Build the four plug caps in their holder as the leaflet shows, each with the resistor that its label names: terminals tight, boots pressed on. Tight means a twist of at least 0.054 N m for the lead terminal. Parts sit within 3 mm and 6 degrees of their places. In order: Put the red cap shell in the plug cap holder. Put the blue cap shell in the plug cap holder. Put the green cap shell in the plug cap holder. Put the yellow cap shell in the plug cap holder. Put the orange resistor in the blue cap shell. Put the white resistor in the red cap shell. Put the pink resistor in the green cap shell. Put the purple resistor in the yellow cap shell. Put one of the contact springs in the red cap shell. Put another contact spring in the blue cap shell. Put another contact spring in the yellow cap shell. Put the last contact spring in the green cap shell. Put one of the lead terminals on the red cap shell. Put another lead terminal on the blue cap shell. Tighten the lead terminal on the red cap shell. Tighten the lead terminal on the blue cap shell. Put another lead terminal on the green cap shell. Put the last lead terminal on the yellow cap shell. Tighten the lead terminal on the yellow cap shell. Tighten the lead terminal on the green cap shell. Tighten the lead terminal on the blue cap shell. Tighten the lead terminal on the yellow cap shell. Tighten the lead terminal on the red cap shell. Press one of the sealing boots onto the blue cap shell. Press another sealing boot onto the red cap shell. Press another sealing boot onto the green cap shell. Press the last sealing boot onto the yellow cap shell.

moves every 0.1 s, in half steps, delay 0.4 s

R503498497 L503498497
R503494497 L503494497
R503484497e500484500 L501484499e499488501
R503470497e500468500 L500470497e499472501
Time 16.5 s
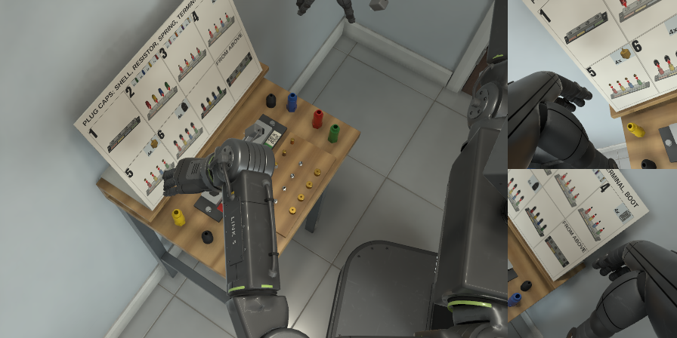C567 R532720424500600500403500525080t513490603i518589604m503589605r489590602l476588586e624698439 L472736342500600499597500475080t513510603i518411604m503410605r489410602l476412586e507697261

R503454497e499452501 L500454497e499454501
R503440497e499440499 L501440496e501444501
R503430497e499430496 L503432497e501440501
R503432497e499430496 L503432497e501442501
R500438497e499436499 L501438499e500444503
R500444497e497442500 L501442499e499446501
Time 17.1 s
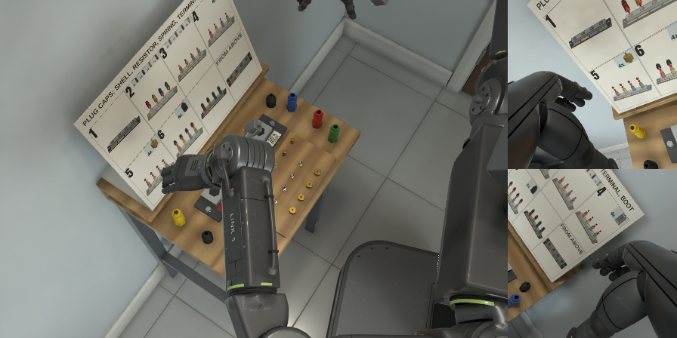C567 R532715424500600500403500525080t513490603i518589604m503589605r489590602l476588586e624692439 L472731342500600499597500475080t513510603i518411604m503410605r489410602l476412586e507690261

R501444499e499442501 L500444497e499444501
R503442497e500442500 L501442496e500444500
R503442497e500442500 L501442496e500444500
R503440497e499442499 L503442497e500444500
R503444497e499444499 L503444497e500446503
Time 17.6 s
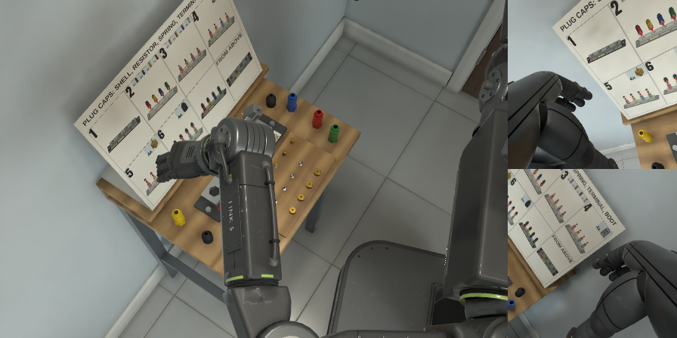C567 R532702424500600500403500525080t513490603i518589604m503589605r489590602l476588586e624679439 L472717342500600499597500475080t513510603i518411604m503410605r489410602l476412586e507678261

R503450497e499448501 L503450497e499450501
R503460497e499458504 L503460497e497456500
Re497474503 Le497470500
hold
L500496497
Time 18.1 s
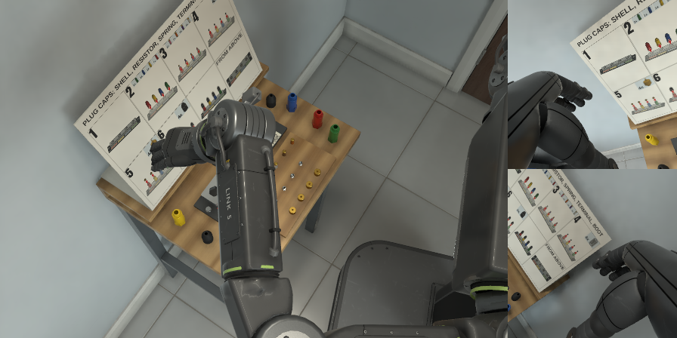C567 R532690424500600500403500525080t513490603i518589604m503589605r489590602l476588586e624667439 L472706342500600499597500475080t513510603i518411604m503410605r489410602l476412586e507666261

L500496497
hold
R503496497
hold
L501500496
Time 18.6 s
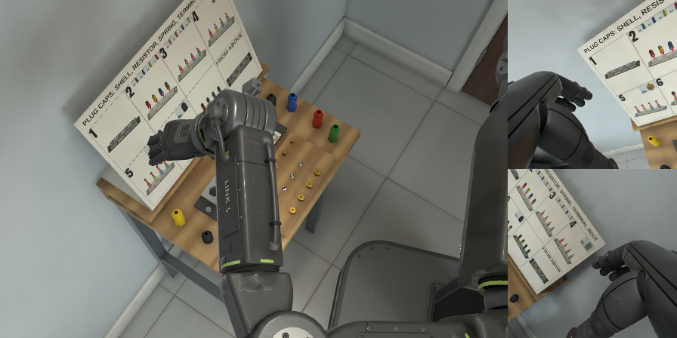C567 R532686424500600500403500525080t513490603i518589604m503589605r489590602l476588586e624664439 L472702342500600499597500475080t513510603i518411604m503410605r489410602l476412586e507662261

L506512489501508496500
L514536475500520489500e493538465
L528564451502536482500e492572432
L542588426505554479500e500602397
L555602399510566479500e517624366
L569606379513574485500e544632345
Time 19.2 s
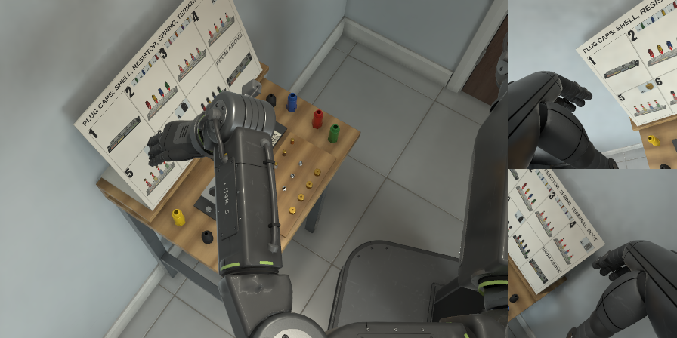C567 R532686424500600500403500525080t513490603i518589604m503589605r489590602l476588586e624664439 L473704341502600499596498471080t513510603i518411604m503410605r489410602l476412586e507664258

L582602364514574495500e574622335
L591590358511572506500e600600336
L595572363508566514500e615566349
L594556378504558518500e615538374
L582540401500548520500e602516404
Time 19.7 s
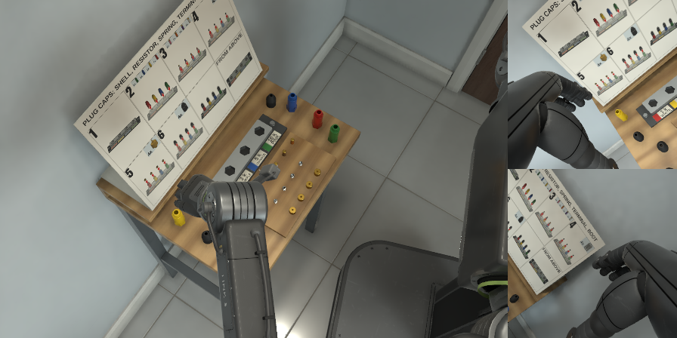C567 R532686424500600500403500525080t513490603i518589604m503589605r489590602l476588586e624664439 L485724321514599501572491431080t513510603i518411604m503410605r489410602l476412586e512688231

L563526430498536516500e577502433
L540514458498524510500
L520506480499512504500
hold
hold
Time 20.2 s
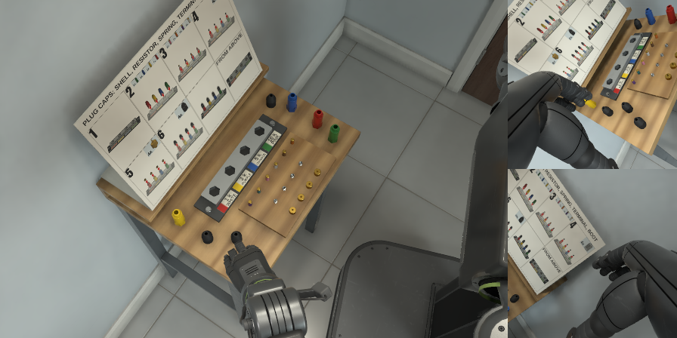C567 R533686424500600500403500525080t513490603i518589604m503589605r489590602l476588586e624664439 L502736297502600501540500408080t513510603i518411604m503410605r489410602l476412586e534697205

hold
hold
hold
hold
L503498497
hold
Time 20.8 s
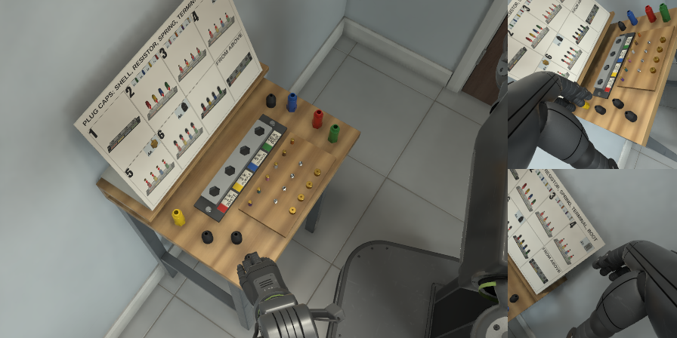C567 R532686424500600500403500525080t513490603i518589604m503589605r489590602l476588586e624664439 L504737295500600500535500406080t513510603i518411604m503410605r489410602l476412586e537696203

hold
L504498499
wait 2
L501498499
R501500499
R501508499500498500500
R501522499499494499500e499516504
R499544499499490499500e498528507
R496566493496482499500e498544510
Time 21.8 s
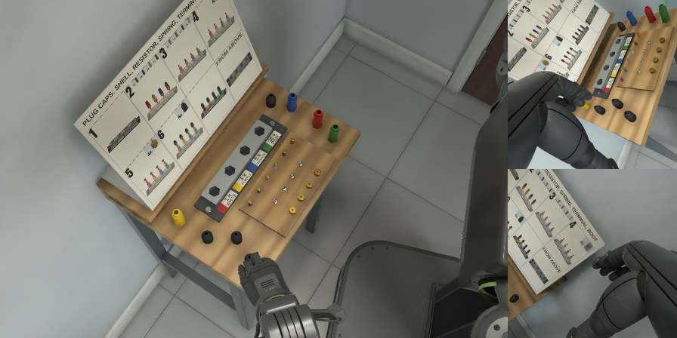C567 R532686424500600500403500525080t513490603i518589604m503589605r489590602l476588586e624664439 L504737295500600500535500406080t513510603i518411604m503410605r489410602l476412586e537696203

R492588483494476497500e493558513
R486606466494466497500e481574515
R480616442494458497500
R474620416494448500500e456586515
R473616395496442501500e443586511
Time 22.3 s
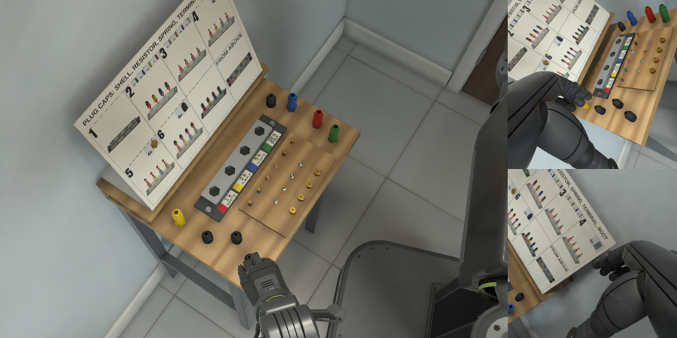C567 R531696423501600498401502516080t513490603i518589604m503589605r489590602l476588586e624671441 L504737295500600500535500406080t513510603i518411604m503410605r489410602l476412586e537696203

R475608377497436503500e433568506
R481594365501434504500e428558503
R488580364503434506500e425542500
R497566374504440507500e429534496
R503552391504448507500e436524495
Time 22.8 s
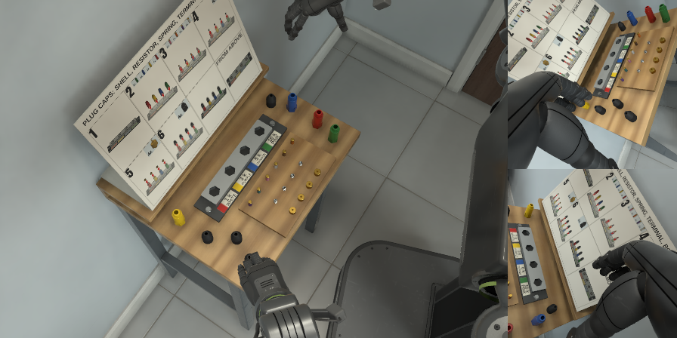C567 R526721406504600495402503479080t513490603i518589604m503590605r489590602l476588586e615688443 L504737295500600500535500406080t513510603i518411604m503410605r489410602l476412586e537696203

R507540415503458506500e446514494
R509526441501468504500e460506494
R506514466
R504504484501492501500
hold
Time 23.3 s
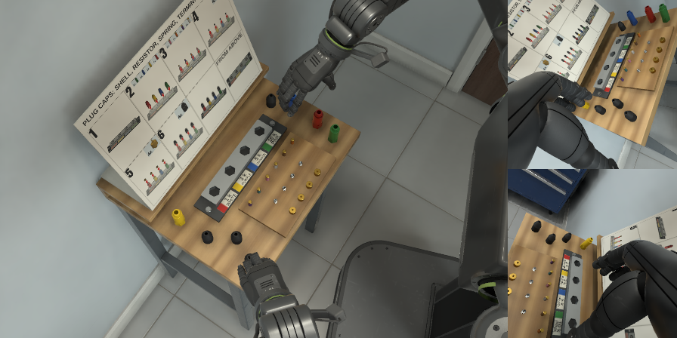C567 R525735381501600499419501441080t513490603i518589604m503590605r489590602l476588586e600695443 L504737295500600500535500406080t513510603i518411604m503410605r489410602l476412586e537696203

hold
hold
hold
hold
hold
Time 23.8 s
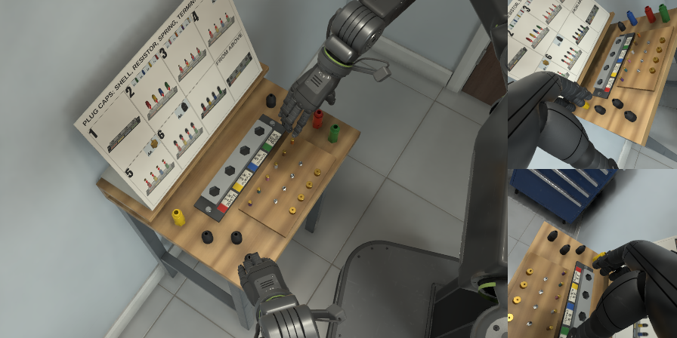C567 R525737377500600500424500435080t513490603i518589604m503590605r489590602l476588586e598696442 L504737295500600500535500406080t513510603i518411604m503410605r489410602l476412586e537696203

R506498500
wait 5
Li501500500r500507501l500501501
Lm501500500r500532497l501517506
Li502500500m502500500r501553476l505544499
Lr502546460l506552476
Lr501522459l504535460
Ll501511469
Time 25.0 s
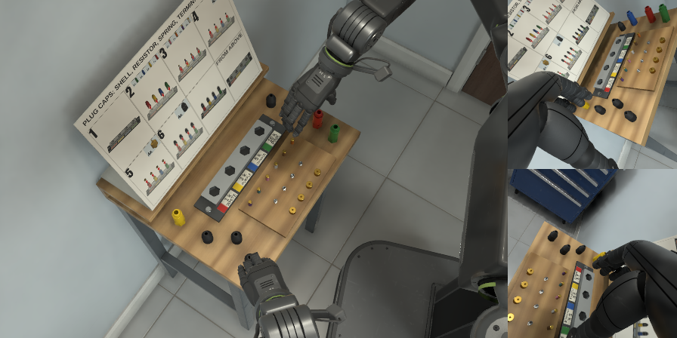C567 R526737377500600500424500435080t513490603i518589604m503590605r489590602l476588586e598695442 L504737295500600500535500406080t513510603i518411604m504410605r489422603l477417588e537696203

Ll500499486
Ll500500496
Lr500500499l501500497
Ri501500500r500493501l500499501
Rm501500500r500468497l501483506
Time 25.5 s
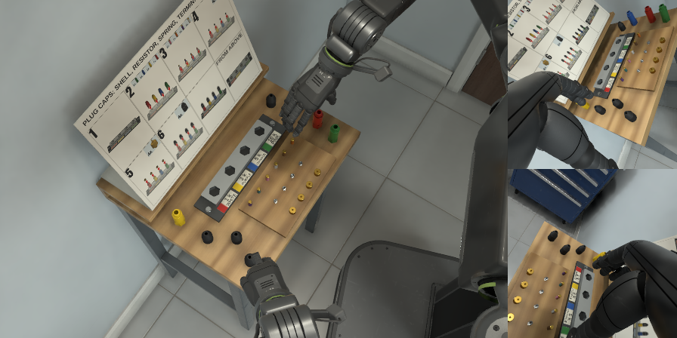C567 R526737377500600500424500435080t513490603i518589604m503590605r489590602l476588586e598695442 L504737295500600500535500406080t513511603i520411604m505410605r491466557l482467553e537696203

Ri502500500m502500500r501447475l505456499
Rr502455458l506448476
Rr501478462l504465460
Rl501489469
Rl500501486
Rr501500498l500500496
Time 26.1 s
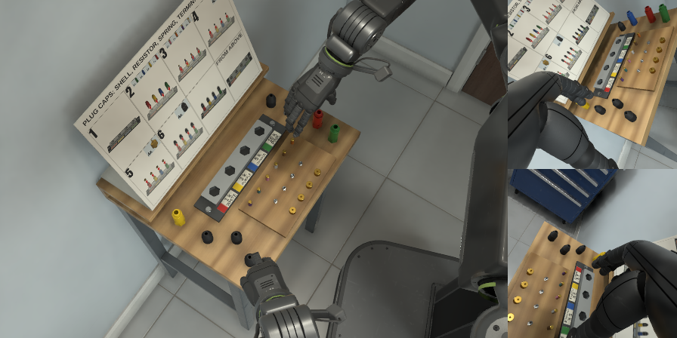C567 R526737377500600500424500435080t513490603i519589604m505589605r491544589l480555590e598695442 L504737295500600500535500406080t513511603i520411604m505410605r491466556l482467550e537696203

Rr500500498l501500497 B501501496
Rr500500496 B503504484
R500500500r500500498 B507508467
R499500499r500500498 B511512451
B513515440
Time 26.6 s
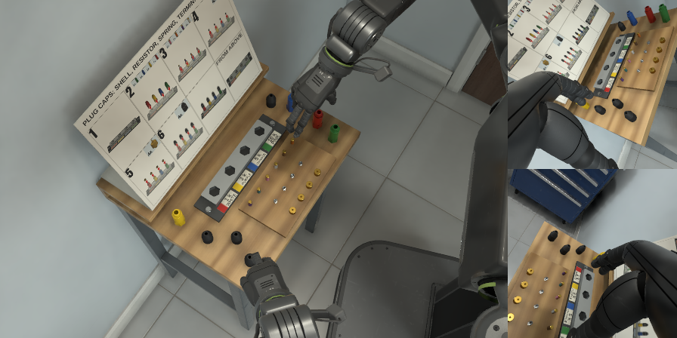C567 R526737377500600500424500435080t513489603i520589604m505589605r492534559l482533552e598695442 L504737295500600500535500406080t513511603i520411604m505410605r491466556l482467550e537696203

B514516435
B514516436
B513514441
B511512451
B507508466
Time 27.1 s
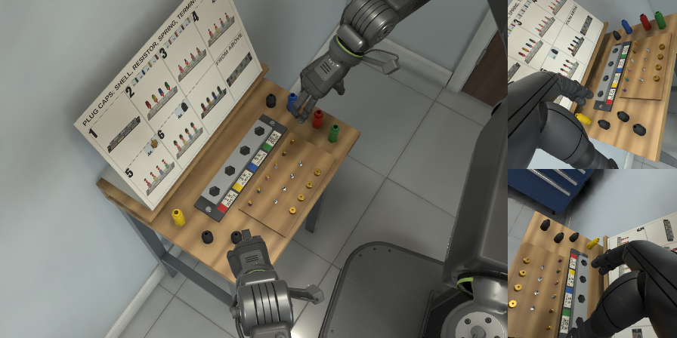C567 R531737386500600500414500448080t513489603i520589604m505589605r492534556l482533550e615696438 L496737308500600500519500402080t513511603i520411604m505410605r491466556l482467550e511696214

B503504484
hold
hold
hold
hold
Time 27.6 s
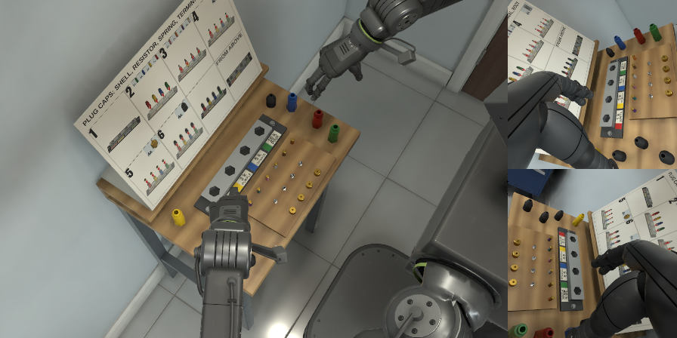C567 R538737395500600500407500464080t513489603i520589604m505589605r492534556l482533550e629695432 L490737324500600500502500400080t513511603i520411604m505410605r491466556l482467550e491696226

R497506517500496500500t500502501i500496501m500498500 L508500514500498500500t500498500i500504501m500502500
R495516535500490500500t500507501i500490501m500493500 L518500533500496500500t500493501i500510501m500507500
R491536571500482500500t500511501i500486501m500488500 L537498564500494500500t500488501i500514501m500512500
R487558602500474500500t500512501i500488500m500488500 L550498591500490500500t500485501i500512500m500512500
R481578624500470500500t500512500i500489500m500488500 L559498610500488500500t500487500i500511500m500512500
